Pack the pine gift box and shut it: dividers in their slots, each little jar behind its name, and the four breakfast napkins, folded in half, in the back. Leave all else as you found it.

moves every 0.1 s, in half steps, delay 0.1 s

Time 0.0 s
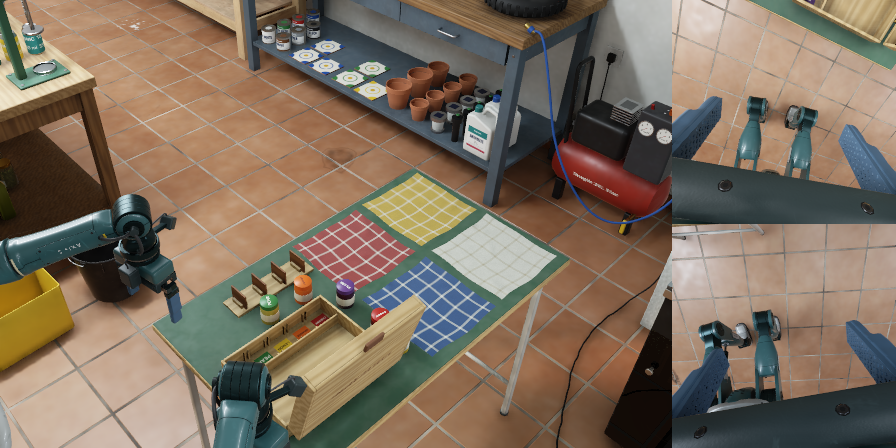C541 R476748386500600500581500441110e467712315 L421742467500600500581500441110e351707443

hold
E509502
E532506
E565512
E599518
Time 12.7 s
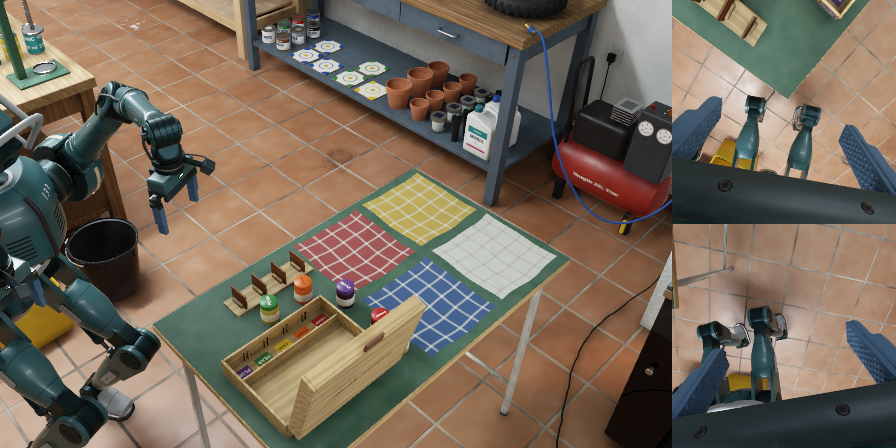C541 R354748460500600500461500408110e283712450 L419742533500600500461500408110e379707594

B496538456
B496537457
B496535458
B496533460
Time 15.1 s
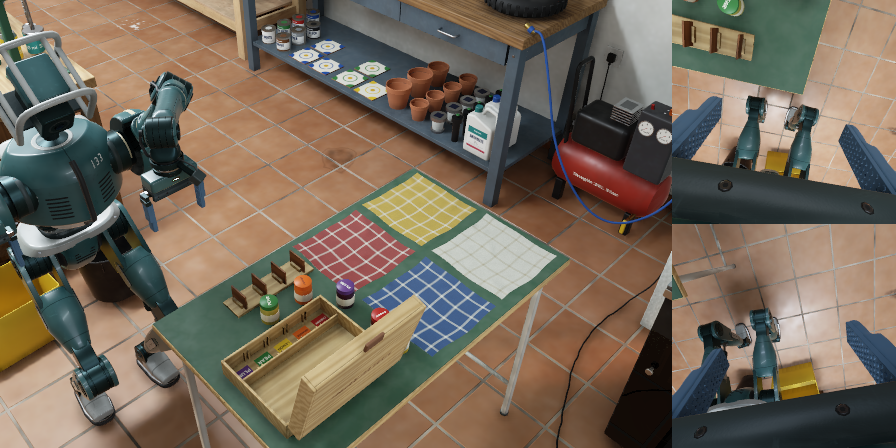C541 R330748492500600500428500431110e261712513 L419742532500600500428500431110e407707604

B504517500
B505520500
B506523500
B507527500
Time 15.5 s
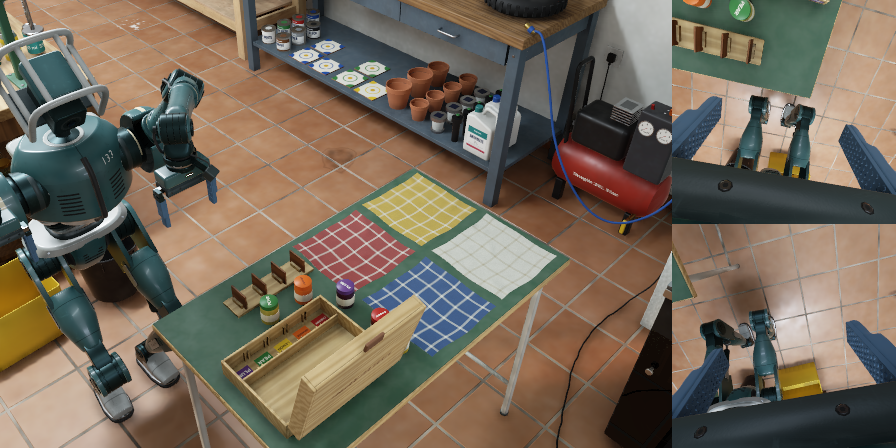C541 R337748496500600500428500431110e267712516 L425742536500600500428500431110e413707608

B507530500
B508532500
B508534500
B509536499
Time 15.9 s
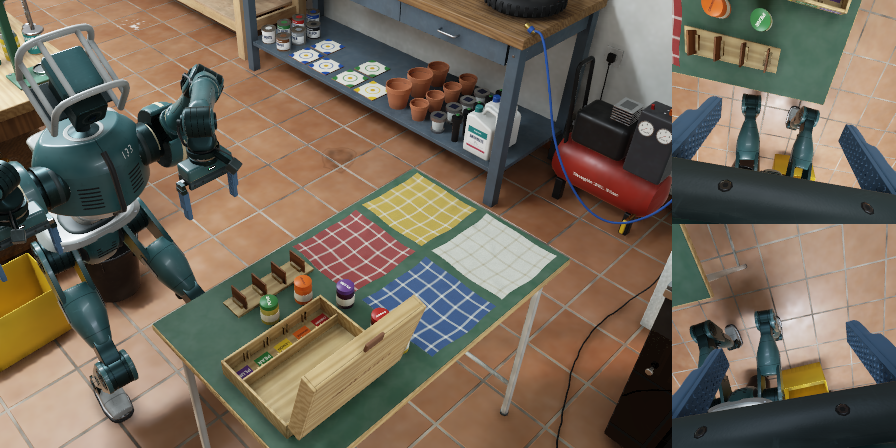C541 R348748502500600500428500431110e277712523 L437742543500600500428500431110e424707614

B509537499
B510539500
B510540500
B510540500
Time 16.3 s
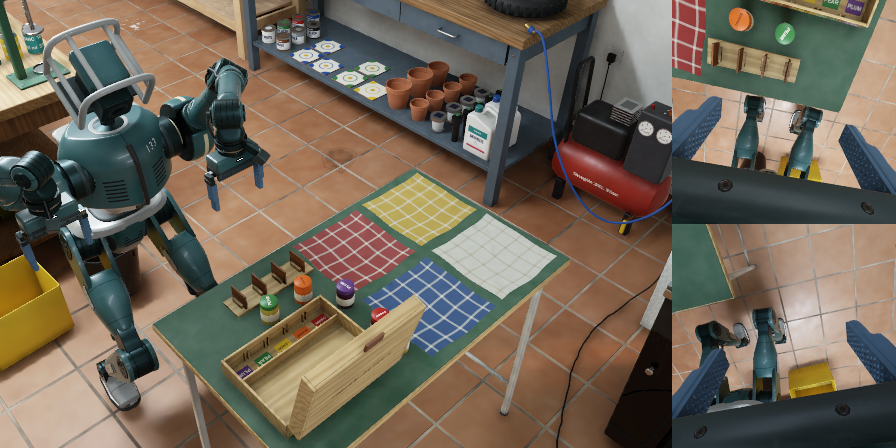C541 R362748510500600500428500431110e291712531 L451742551500600500428500431110e438707622

B510540500
B510540500
B510540500
B509539500
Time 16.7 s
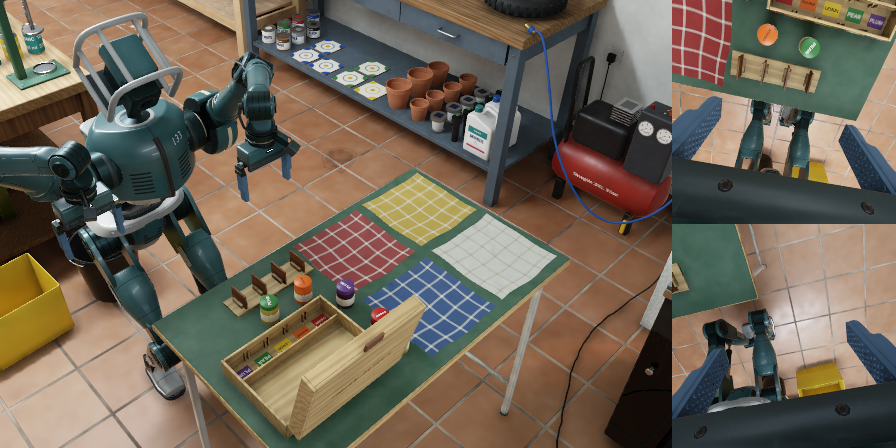C541 R377748519500600500428500431110e306712539 L466742559500600500428500431110e453707630

B509537500
B509536500
B509534500
B508532500
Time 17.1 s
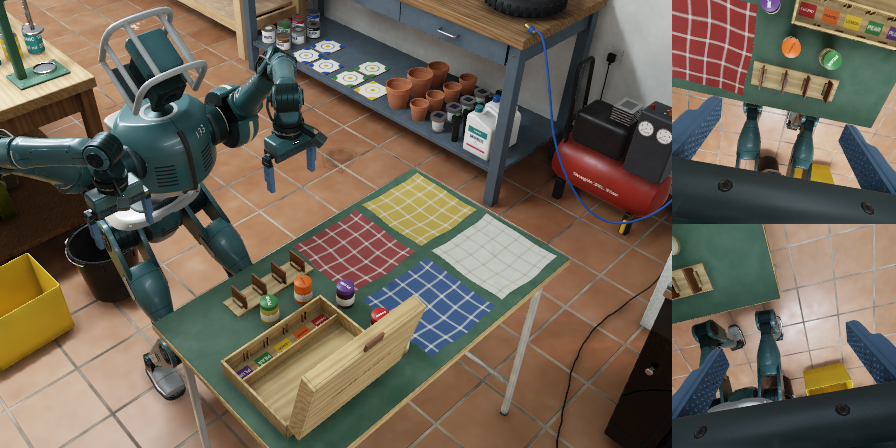C541 R391748527500600500428500431110e321712547 L480742567500600500428500431110e467707638

B507529500
B506526500
B506523500
B505520500
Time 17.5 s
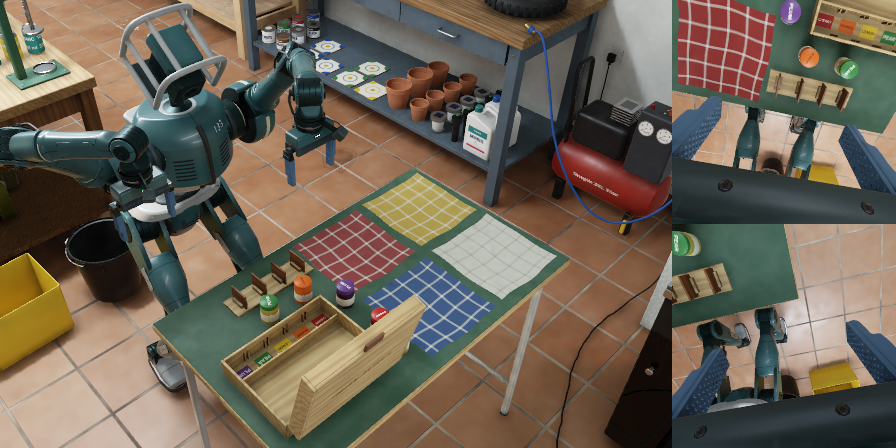C541 R402748533500600500428500431110e332712554 L491742573500600500428500431110e479707645

B504517500
B503513500
B503510500
B502506500
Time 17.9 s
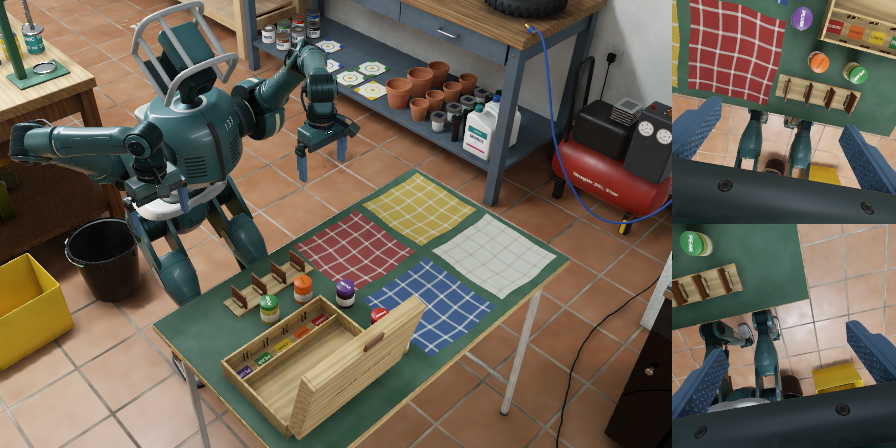C541 R408748536500600500428500431110e338712557 L497742576500600500428500431110e485707648

hold
hold
hold
B506502500
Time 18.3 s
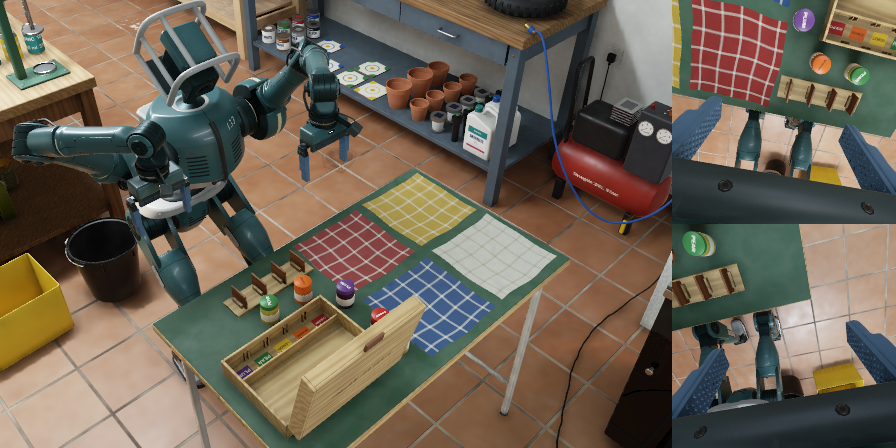C541 R409748536500600500428500431110e340711558 L498742577500600500428500431110e487707649

B519506500
B534510500
B547514500
B552515500
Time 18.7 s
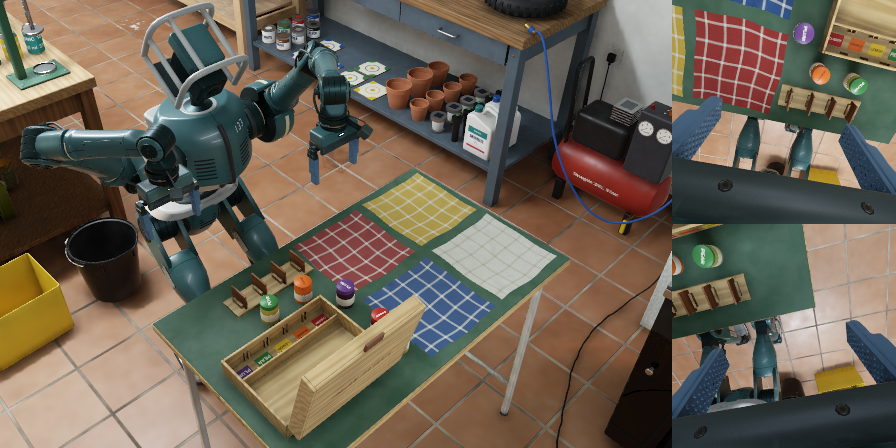C541 R417748532500600500428500431110e346712554 L506742572501600500428500431110e493707645

B550515499
B541512499
B528508500
hold
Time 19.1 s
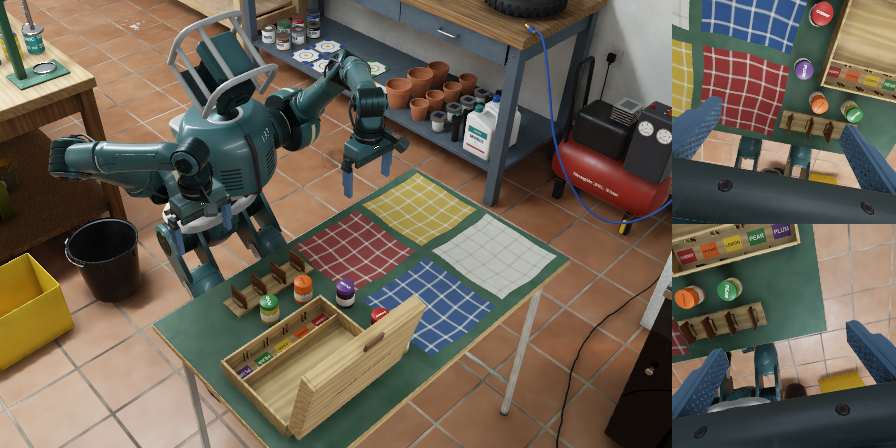C541 R435749521500600500428500431110e364712544 L524742561500600500428500431110e511707634

hold
hold
hold
hold
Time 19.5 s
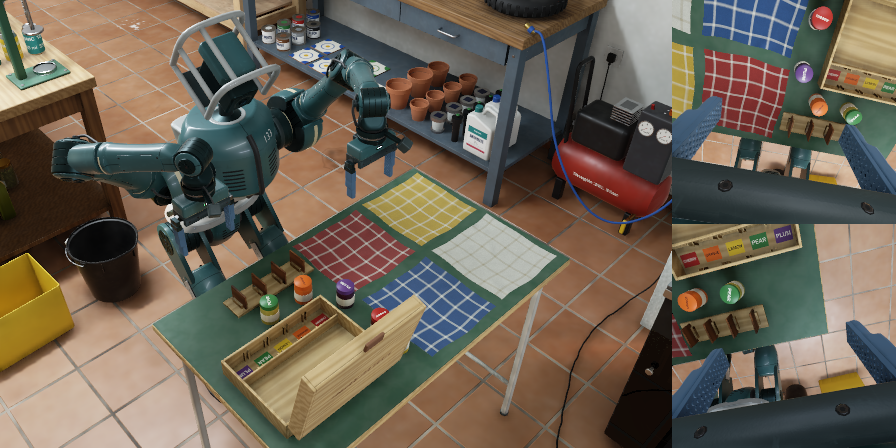C541 R435748521500600500428500431110e367711542 L524742561500600500428500431110e513707633

hold
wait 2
R499500499
R491500497500504500500
R481502493499508499500
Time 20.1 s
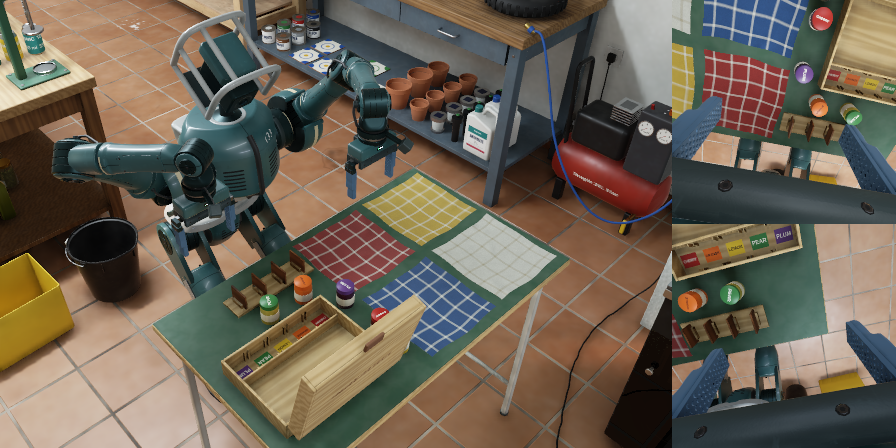C541 R435748521500600500428500431110e367712542 L525742561500600500428500431110e513707633

R474502489500510497500e475508506
R466504487500514497500e469510509
R459506486501516496500e463514509
R451510484501518496500e456520511
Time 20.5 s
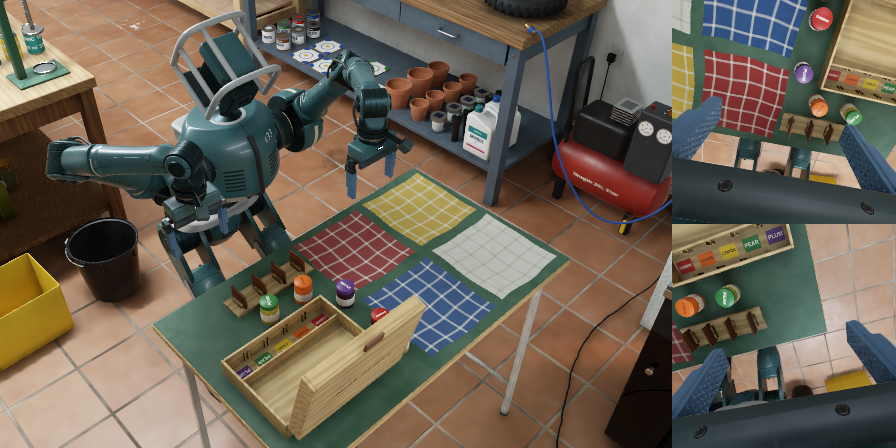C541 R431749519502600500423501436110e362713543 L525742561500600500428500431110e513707633

R449514484503520494500e454526511
R447520486504522493500e449532510
R446526487505524491500e448540508
R446532490507522493500e448546508
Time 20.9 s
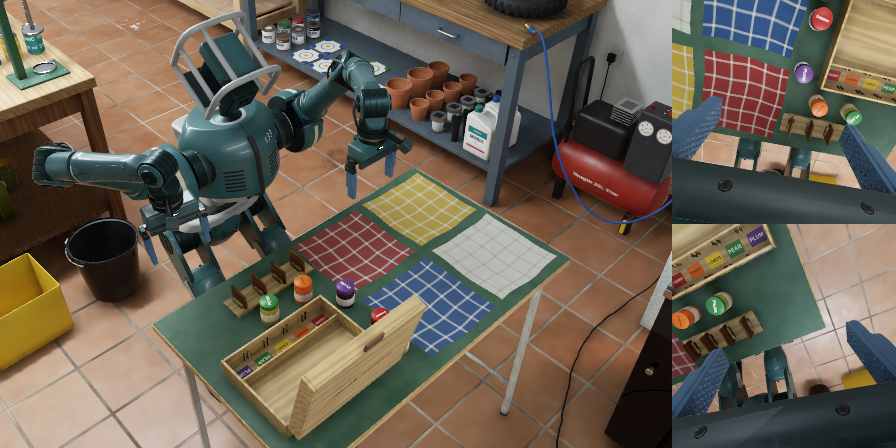C541 R420752516507600501415506448110e352719545 L525742561500600500428500431110e513707633

R450540494510522493500e451554506
R458546498511520491500e453560503
R469552504512516490500e459566500
R480556509514514491500e467568494
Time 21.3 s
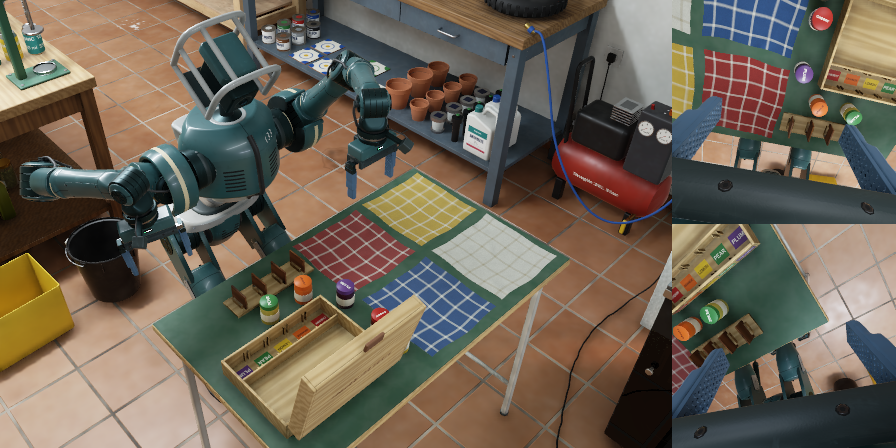C541 R410760514514599506408515463110e341730546 L525742561500600500428500431110e513707633

R492560514514510491500e474574489
R505560518514506491500e485574483
R519560524515502493500e498574476
R532556527514498494500e509570470
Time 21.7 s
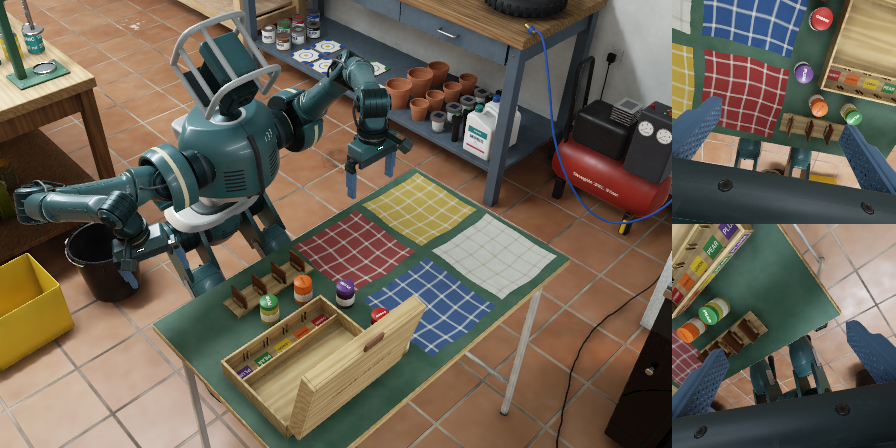C541 R408772517522597514408525471110e336746544 L525742561500600500428500431110e514707633

R541550533513494495500e516568466
R549544538508490497500e529562461
R556538542507486498500e538556457
R558532544503484500500e546544458 Le501498501
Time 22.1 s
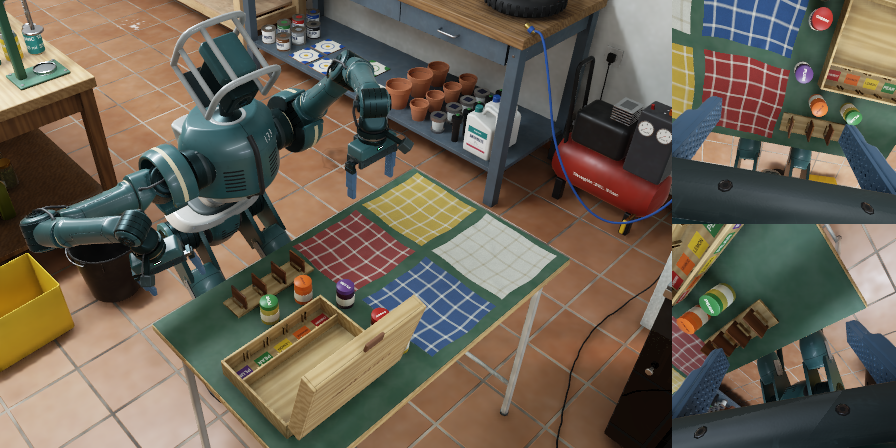C541 R417783524524594523410531470110e339760538 L525742561500600500428500431110e513707633

R558524547500482500500e550532456
R558518549496480504500e557522455
R554516548494480506500e563510457
R548512545492480506500e557496463
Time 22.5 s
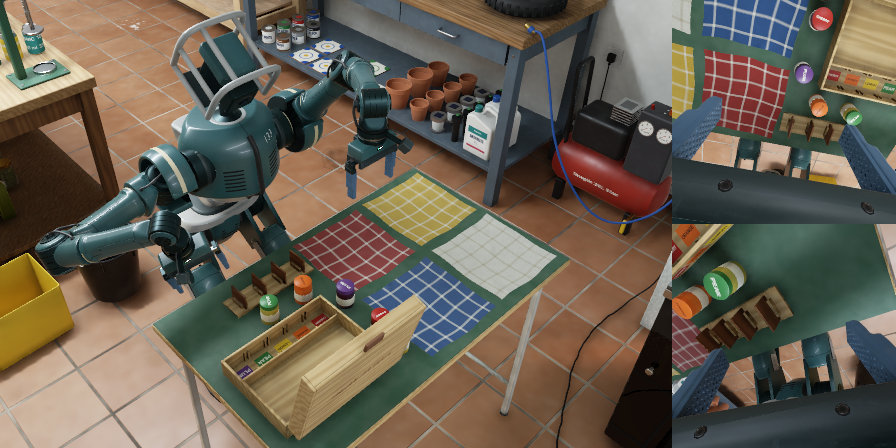C541 R429789533519594526414529459110e350767528 L525742561500600500428500431110e514707633

R541508544489482506500e556492467
R534506540486482506500e554484472
R526506536485484507500e552480477 Le499500501
R522504532485486507500e548476482
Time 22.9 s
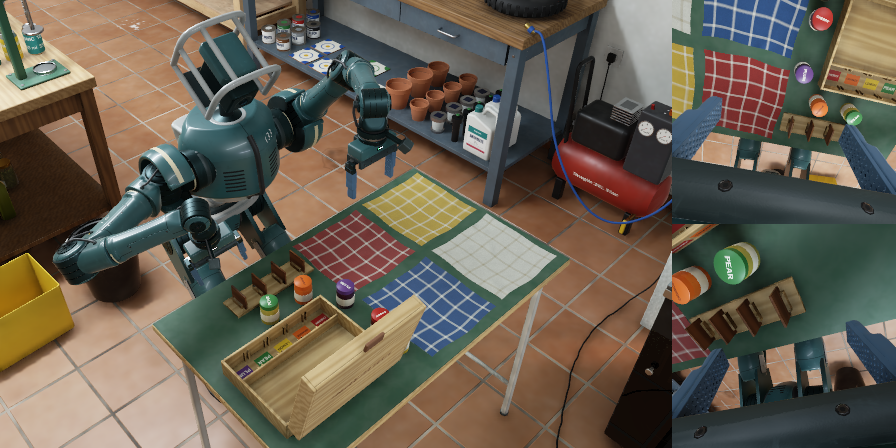C541 R438791542511597520419521445110e362766521 L525742561500600500428500431110e514707633

R518504528485488507500e548474485
R512504522486488506500e539470490
R509504517486490506500e532472492
R506502514487492505500e527474495
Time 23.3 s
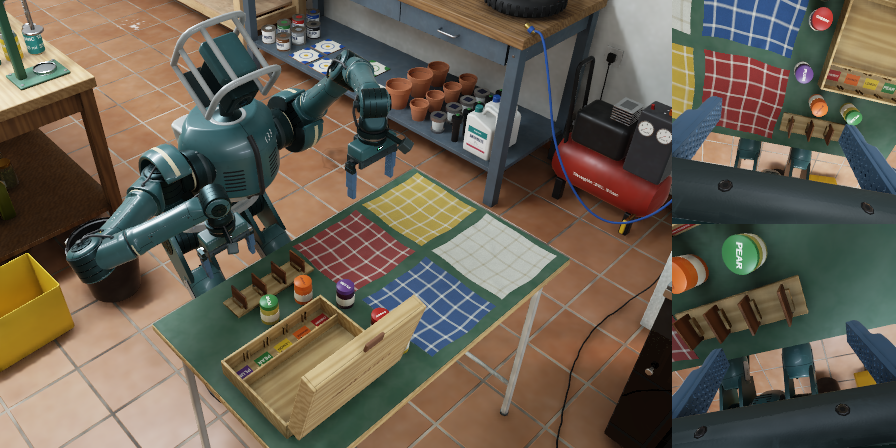C541 R441792548504599509424509436110e372760518 L525742561500600500428500431110e513707633

R505502510490494505500e523480497
R502502507492496503500e516486498
R502500504494498503500
hold
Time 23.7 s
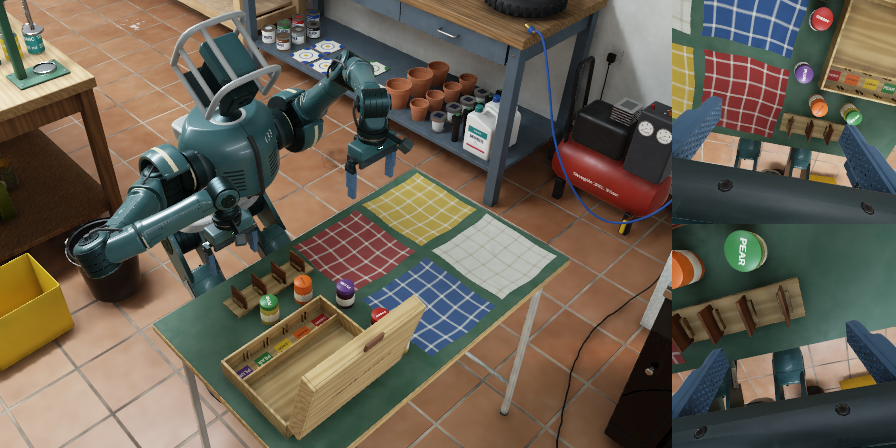C541 R442792550501600501427501432110e376756517 L525742561500600500428500431110e513707633

hold
hold
R500504500500498500460
R499510501500498500460
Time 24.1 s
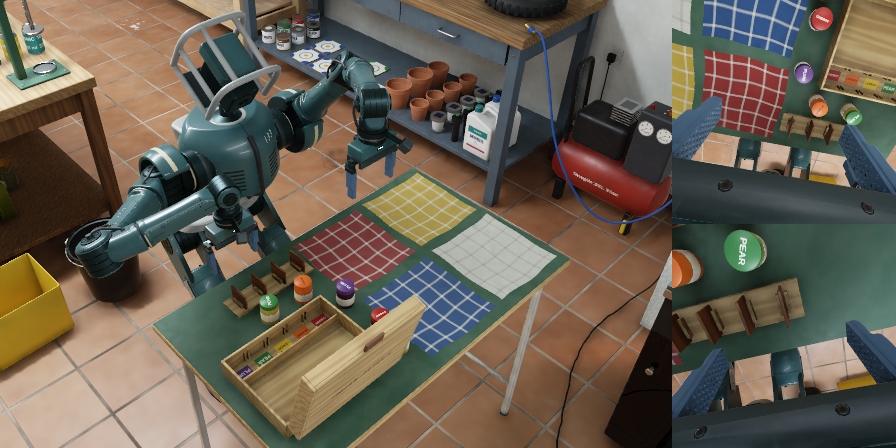C541 R443792550500600500427500432110e377756517 L525742561500600500428500431110e513707633

R499518501500500500460
R497524503500500500460
R497532503500500500460
R497538503499500499460
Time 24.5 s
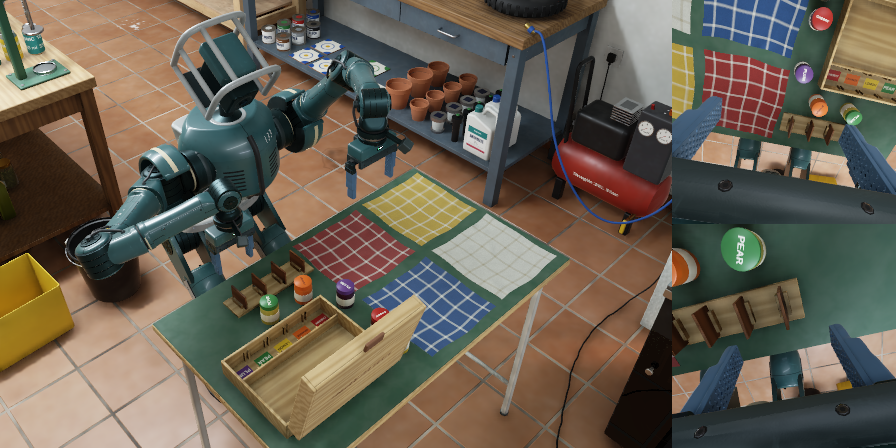C541 R442795551500600500427500431077e377757517 L525742561500600500428500431110e513707633

R496542504500500500467
R496544504500500500500
R496544502
R496544502e490512502
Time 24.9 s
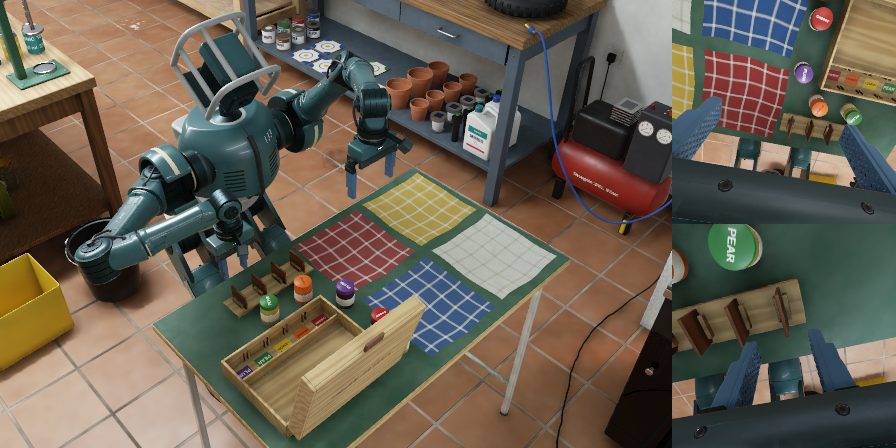C541 R442804551500600500427500431041e376761517 L525742561500600500428500431110e513707633

R496542504
R496542504
R497536503
R497528503
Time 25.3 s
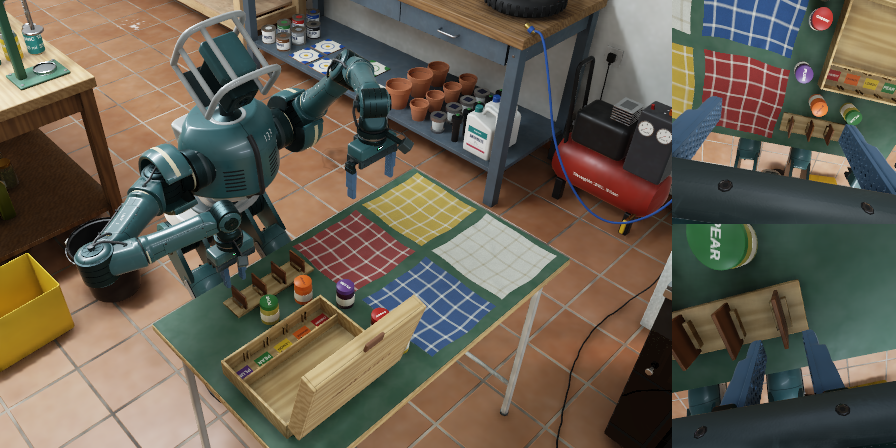C541 R441813552500600500427500431035e374764517 L525742561500600500428500431110e513706633

R499518501
R500512500
R500506500
hold
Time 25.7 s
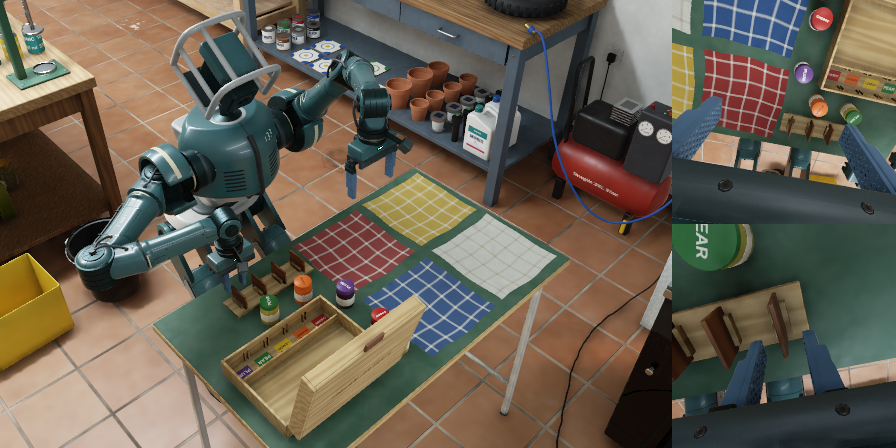C541 R441817552500600500427500431035e374766517 L525742561500600500428500431110e513706633

hold
R500500500500500500487
R501504499
R503508497500498500500
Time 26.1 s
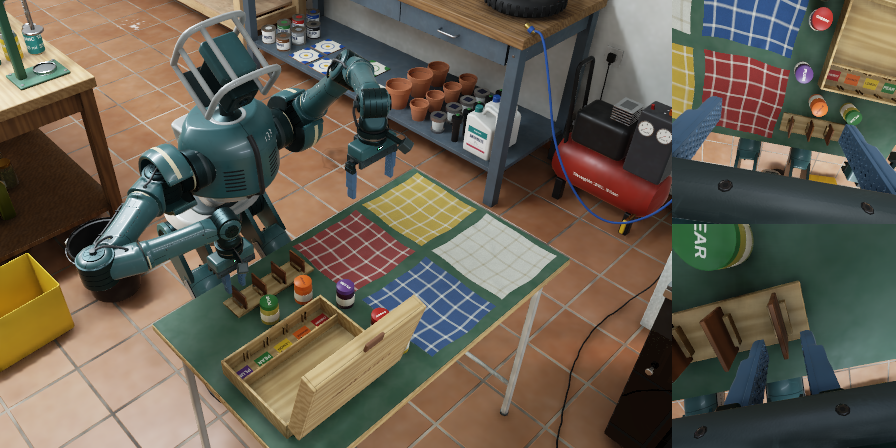C541 R441818552500600500427500431027e374766517 L525742561500600500428500431110e513706633

R506510497
R507514498500498500500
R507518498
R504522498
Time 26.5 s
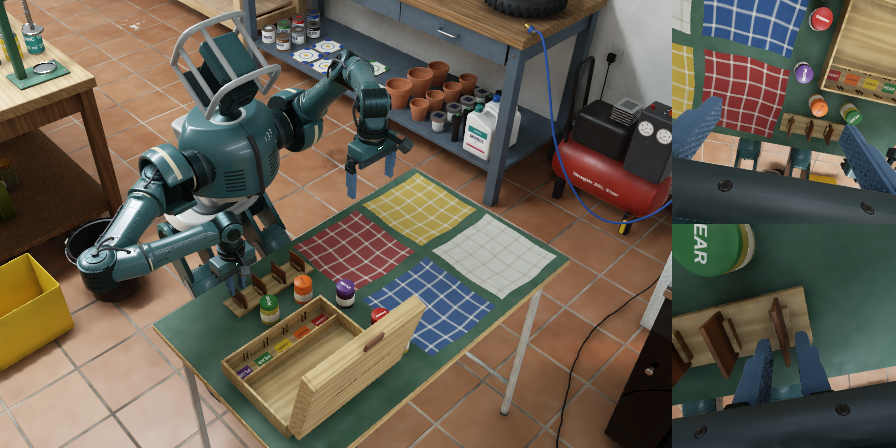C541 R442820552500600500428500430022e374767517 L525742561500600500428500431110e513706633

R501522499
R501518499
R500514500
R500510500
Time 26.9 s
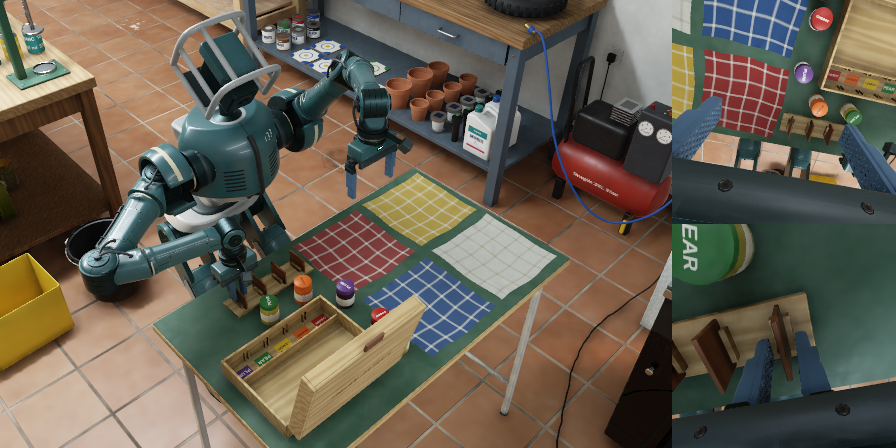C541 R442824551500600500428500430022e375769517 L525742561500600500428500431110e513706633

R500506500
hold
hold
R500500500500498500478
hold
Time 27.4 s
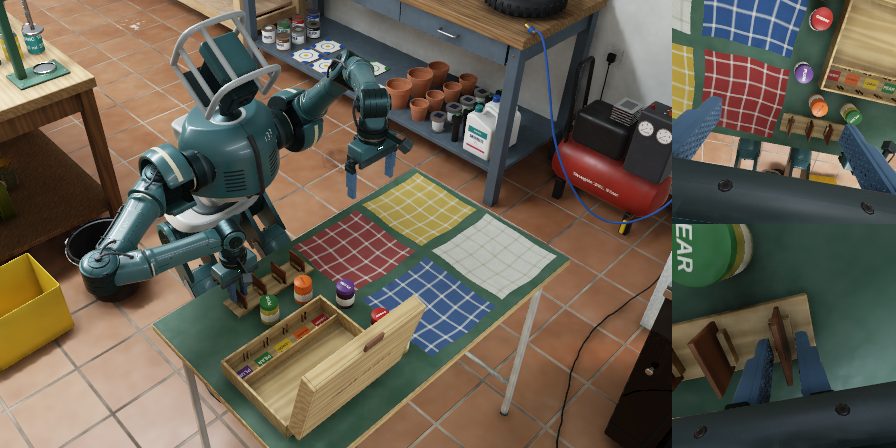C541 R442826551500600500428500430022e375770517 L525742561500600500428500431110e513706633

hold
hold
hold
hold
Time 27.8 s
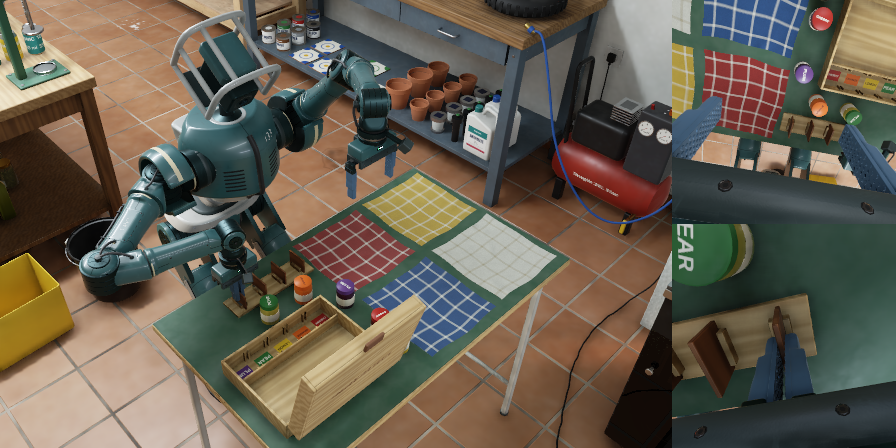C541 R442826551500600500429500430005e375770517 L525742561500600500428500431110e513706633

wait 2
R500494500
R500486500
R500474500
R500462500
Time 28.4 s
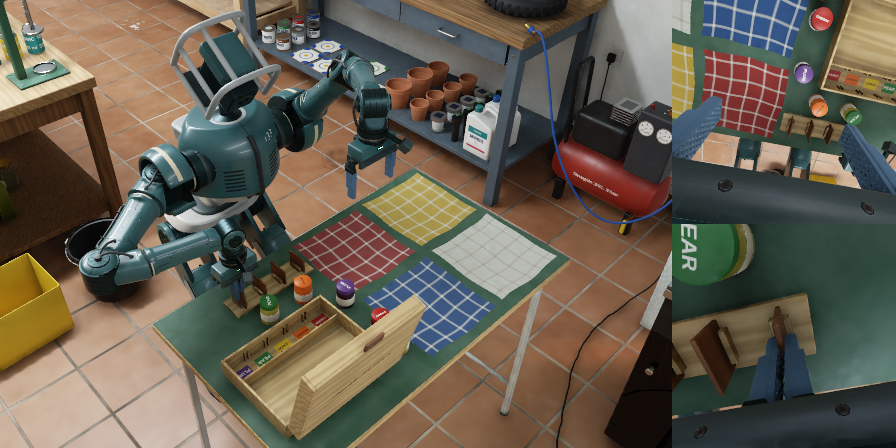C541 R442824552500600500429500430004e375769517 L525742561500600500428500431110e513706633

R500446500500502500500
R503438497
R505438483e501468499 Le499500499
R509446467
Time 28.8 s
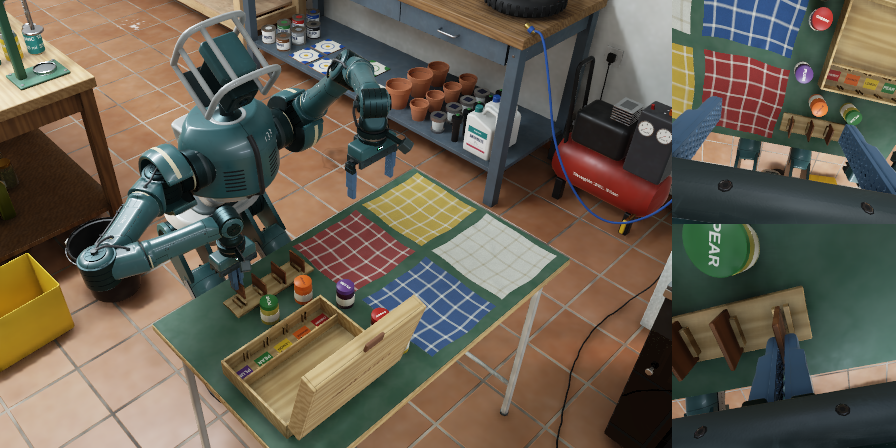C541 R442814551501600500428500430004e375765517 L525742561500600500428500431110e513706633

R510466449
R514486436
R515498429
R515502429
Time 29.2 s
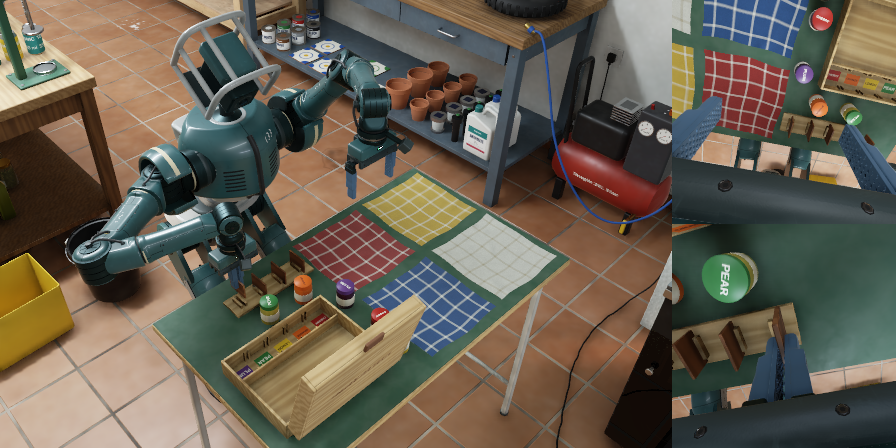C541 R445806542500600500428500430004e374762517 L525742561500600500428500431110e513707633

R514504430497500500500
R516502430
R516502430
R515502429
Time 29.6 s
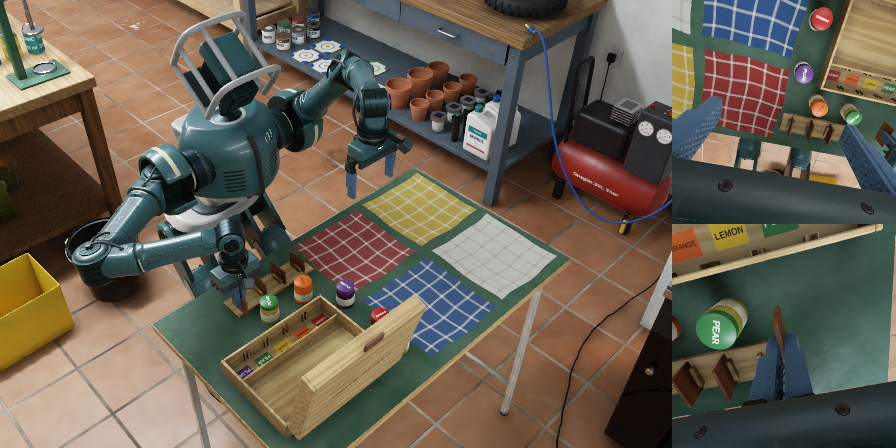C541 R448806527500600500428500430004e374763517 L525742561500600500428500431110e513706633

R514502430
R515502435
R514502444
R510502454e510494498
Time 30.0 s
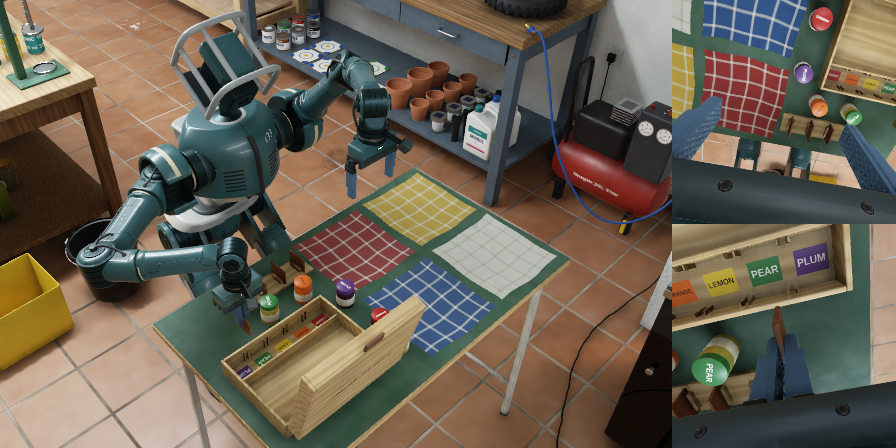C541 R451807513500600500428500430004e376763516 L525742561500600500428500431110e513706633

R506502467
R505500480
hold
hold
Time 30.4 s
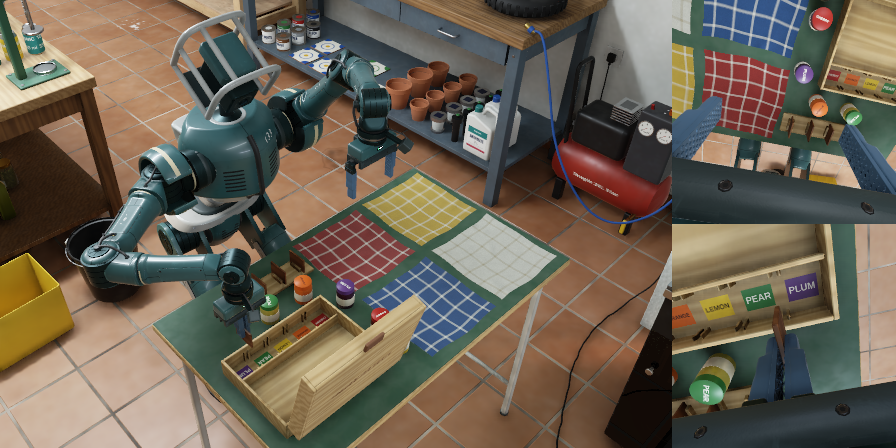C541 R453807506500600500428500430004e378763516 L525742561500600500428500431110e513706633

hold
hold
R501502499
R503502497
R504506496
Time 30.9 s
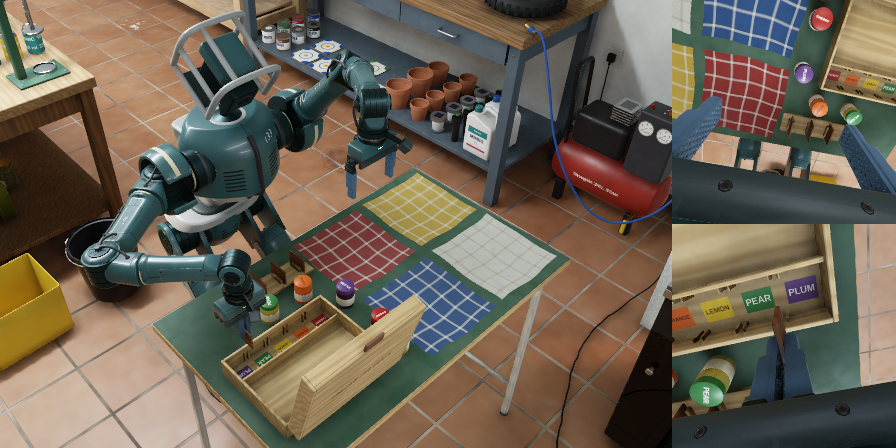C541 R453807505500600500428500430004e379763516 L525742561500600500428500431110e513707633

R506508494
R508510491
R511512488
R512514487499498499500
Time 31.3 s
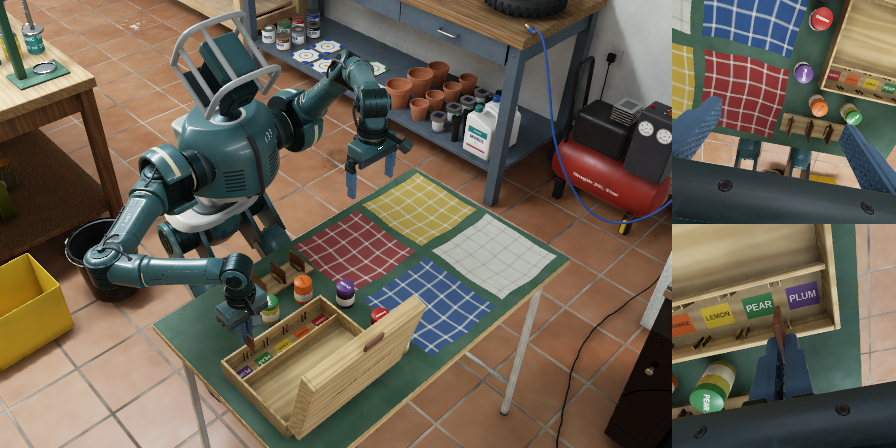C541 R454809504500600500428500430004e380763516 L525742561500600500428500431110e513707633

R511516488
R510518490
R508518491
R504516496
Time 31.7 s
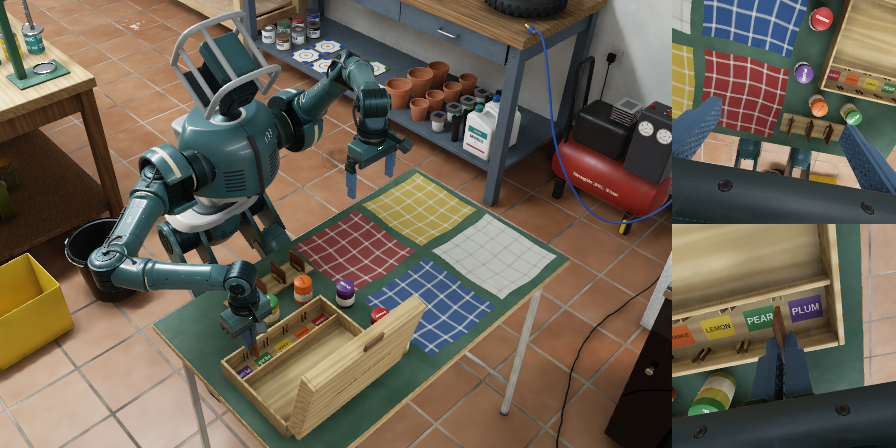C541 R457812501500600499429500430004e382764515 L525742561500600500428500431110e513707633

R501514499
R500510500
R500506500
hold
